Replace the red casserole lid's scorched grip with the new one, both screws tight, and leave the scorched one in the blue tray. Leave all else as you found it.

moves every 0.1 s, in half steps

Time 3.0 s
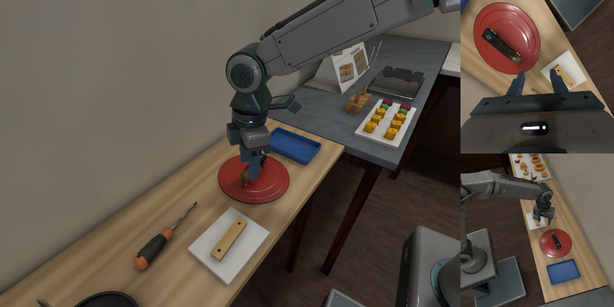C539 R504594352501600500529500404052e576494315

R385520435500448500500
R386520432499448503500
R386522434499448503500
R386522434500448500500
R385522435500448500500
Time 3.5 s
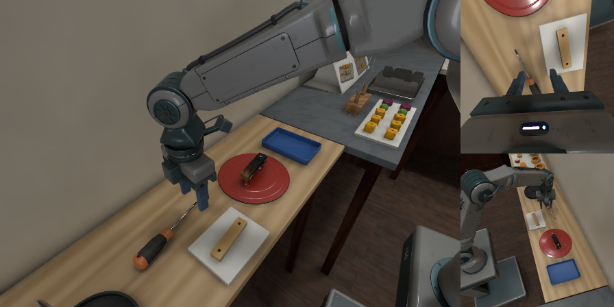C539 R474600334501600500570499429052e556506316

R390526436501450502500
R408534445501462502500
R430538459501476502500
R460526478
R486510494
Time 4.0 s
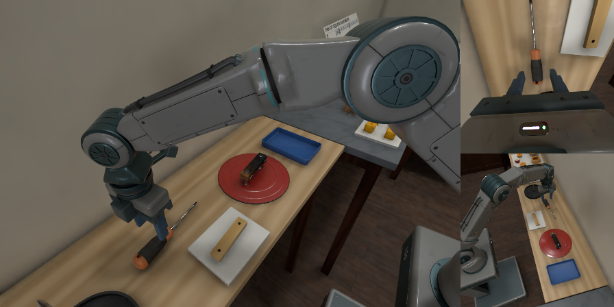C539 R456607324500600500585500448052e540521315

R500500500500500500500
hold
hold
R496522496
R489546492
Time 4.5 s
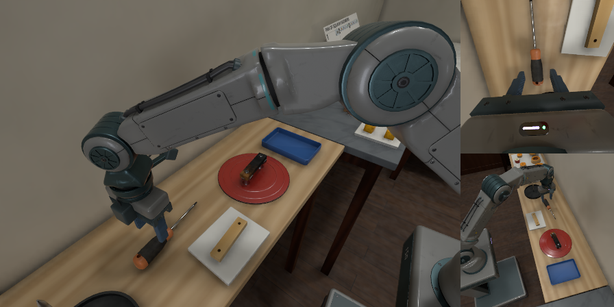C539 R455609323500600500585500448052e539522315

R488562490
R493560495
R499550498
R499540498499500503500
R499522498
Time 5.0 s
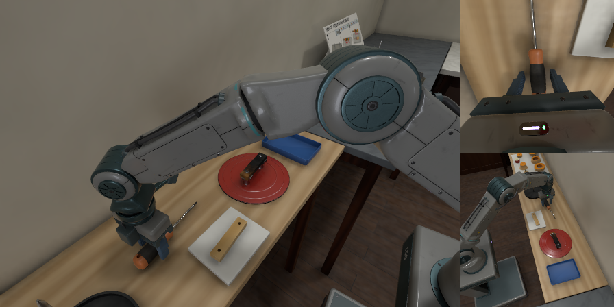C539 R454623322500600500585500448052e534528315

hold
hold
R501500502500500500460
R501500502500500500460
R500500500500500500460
R500500500500500500490
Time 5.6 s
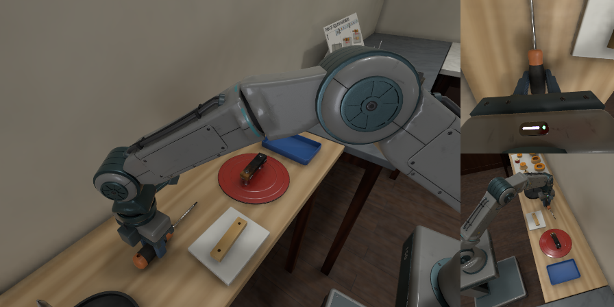C539 R454624322500600500585500448033e534528315

R500500500500500500490
R500500500500500500490
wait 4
R500464500
R504430500500506500500
R525412496500528500500
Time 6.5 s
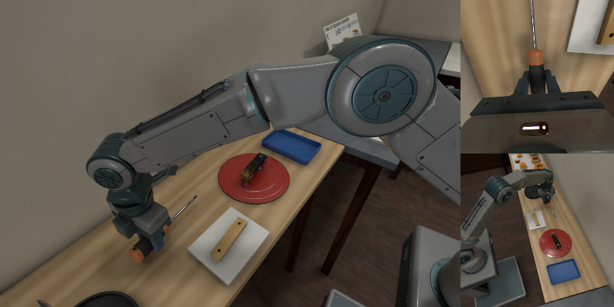C539 R454615322499600500583500444033e536525315

R552422492500554500500
R586450484500572500500
R614478477500580500500
R630496473499582498500
R632500472499584498500
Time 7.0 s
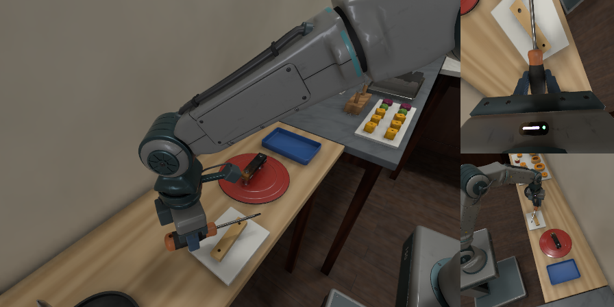C539 R477606317499600500537500407033e555505307

R632502472499584498500
R632502472500584500500
R632500470497582499500
R632500470497582499500
R632500472499584498500
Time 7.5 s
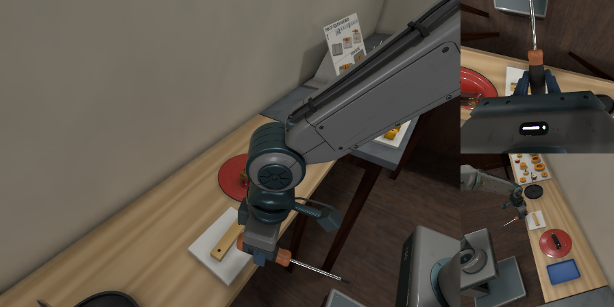C539 R514606309499600500456499410033e579490297

R615502476499584498500
R543500492499584498500
R459500512499582498500
R398500524499582498500
R377500530500584500500
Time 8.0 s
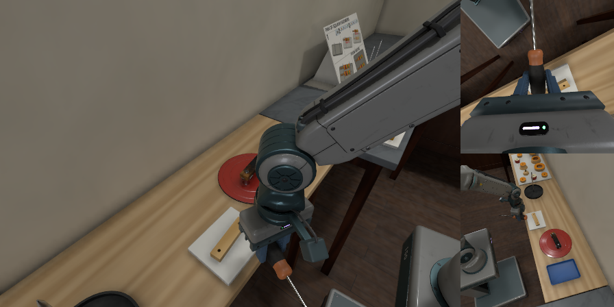C539 R511606310500600500406500465033e581490295

R372498530500584500500e399542495
R368498532501582502500e399548490
R368498530501582502500
R370498531499584503500
R370498531499584503500
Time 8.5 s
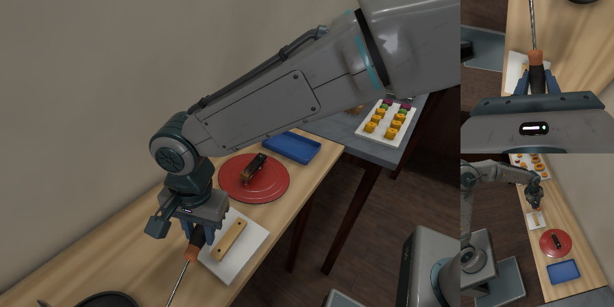C539 R478606318501600500408501540033e555503294

R368498530501582502500
R368502530501582502500
R377512530501580502500
R410542525499566503500
R447570515499546503500
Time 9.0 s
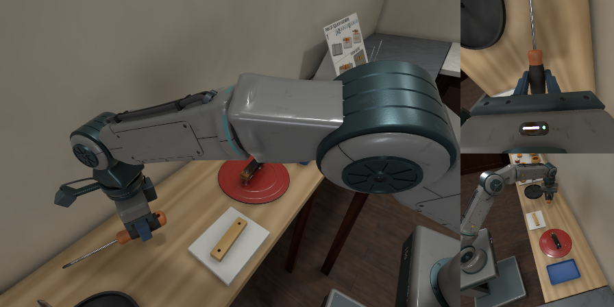C539 R449612325501600500453501588033e531528296

R477576507501524502500
R492564502501508502500
R498540501
R501518502
hold
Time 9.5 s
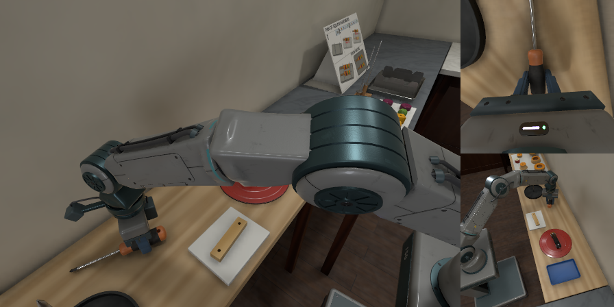C539 R447624326500600500459500591033e526536296

hold
hold
hold
R500500500500500500512
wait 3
R502496499499500503500
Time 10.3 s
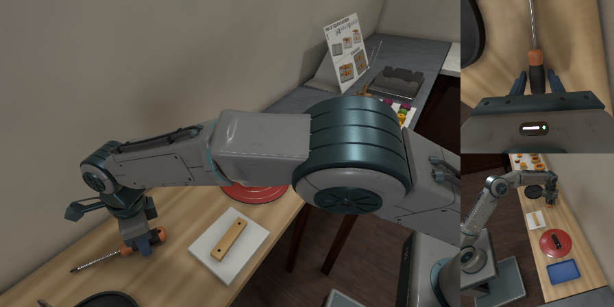C539 R447624326500600500459500591045e526536296

R499474498495500512500
R495450498488500526500
R491438496474500551500
R487438493463500574500
R497442499463500579500
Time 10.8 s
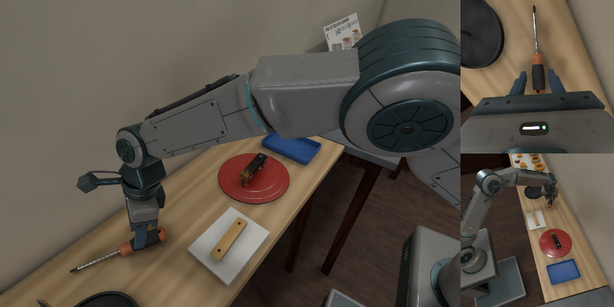C539 R445612325466593484459501591045e539518304

R515452508470500566500
R529464513475500557500e585464612
R534468514475498553500
R535490516478500546500
R531532518482500540500
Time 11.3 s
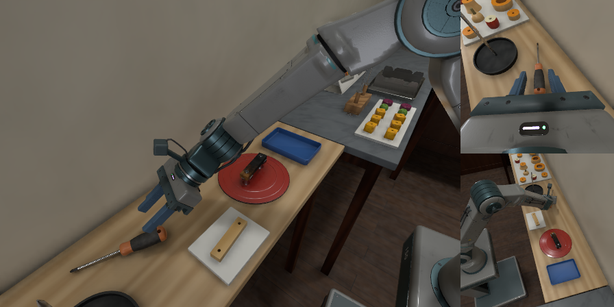C539 R451603327428562468459500591045e560510332

R522550513487500529500
R511530508
hold
hold
hold
